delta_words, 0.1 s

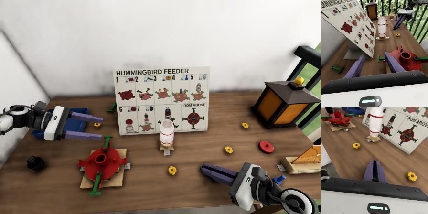R 180 562 237, -60 57 56, 69 0 73, 11. L -255 483 372, 86 48 18, 21 0 -98, 77. Base. Head -4 44. Camera 1340, 0 69 72, 100 0 0

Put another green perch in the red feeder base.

R right 0 close 11 L left 11 up 1 away 37 tipaway 2 ccw 9 tipright 4 close 4 B500500500 E500500
